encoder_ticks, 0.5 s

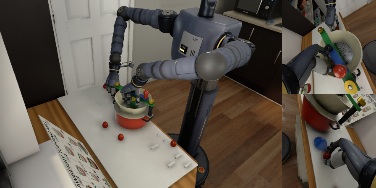R joints 77 77 -123 115 63 -14 0, 381 -288 32, 0 0 -100, 65 76 0, 24, tips 15 26 125, 24 63 126, 7 66 125, -10 40 66, -21 39 59. L joints 103 17 -120 107 86 -37 17, 428 -32 163, -5 19 -98, -26 95 19, 33, tips 15 -23 125, 24 -70 126, 6 -70 126, -10 -42 62, -22 -41 56. Torso joints 780. Camera 925 634 827, -51 -63 -59, -80 59 6
2923,2924,645,3360,2768,1888,2043,24,15,26,125,24,63,126,7,66,125,-10,40,66,-21,39,59,3214,2244,684,3269,3028,1632,2240,33,15,-23,125,24,-70,126,6,-70,126,-10,-42,62,-22,-41,56,780

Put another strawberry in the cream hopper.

2965,2949,648,3390,2856,1841,1948,8,15,32,123,24,61,125,6,65,125,-10,41,63,-21,40,57,3245,2295,739,3255,3157,1585,2084,32,15,-23,125,24,-70,126,6,-70,126,-10,-41,65,-22,-41,57,780
